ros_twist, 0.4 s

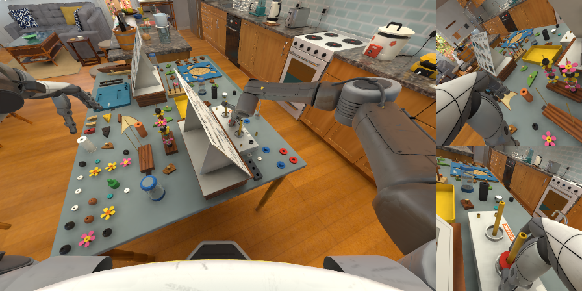R 749 -75 60, 10 29 -95, 94 -34 0, 19, tips 16 25 122, 17 74 123, 7 47 73, -11 44 65. L 514 437 282, 0 0 -100, -100 0 0, 104, tips 9 10 133, 25 -112 135, 7 -113 135, -11 -113 131. Base. Head 0 50. Camera 133 2 594, 64 0 -77, 0 -100 0

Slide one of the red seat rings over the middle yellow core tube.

right_twist: {linear: {x: 0.001, y: 0.001, z: -0.003}, angular: {x: 0.00, y: 0.00, z: 0.00}}
right_gripper: {position: 0.015}
right_thumb: {thumb_x: -0.002, thumb_y: -0.002, thumb_z: 0.000}
right_index: {index_x: 0.002, index_y: -0.003, index_z: 0.000}
right_middle: {middle_x: 0.000, middle_y: 0.000, middle_z: 0.000}
right_ring: {ring_x: 0.000, ring_y: 0.000, ring_z: 0.000}
left_twist: {linear: {x: 0.000, y: 0.000, z: 0.000}, angular: {x: 0.00, y: 0.00, z: 0.00}}
left_gripper: {position: 0.104}
left_thumb: {thumb_x: 0.000, thumb_y: 0.000, thumb_z: 0.000}
left_index: {index_x: 0.000, index_y: 0.000, index_z: 0.000}
left_middle: {middle_x: 0.000, middle_y: 0.000, middle_z: 0.000}
left_ring: {ring_x: 0.000, ring_y: 0.000, ring_z: 0.000}
cmd_vel: {linear: {x: 0.000, y: 0.000}, angular: {z: 0.000}}
head: {pan: 0.00, tilt: 0.00}
